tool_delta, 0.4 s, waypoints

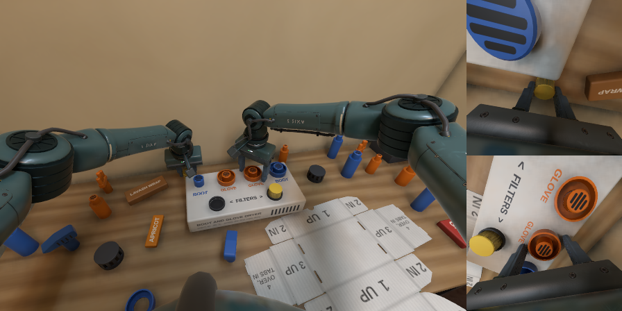R 64 466 454, 1 100 0, -83 1 56, 72. L -162 514 504, -5 97 25, -98 0 -20, 37. Base. Head -8 41. Camera 541, 0 65 76, 100 0 0

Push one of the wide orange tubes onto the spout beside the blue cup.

R490489465500500501500 L499494448500500500498 B500500500
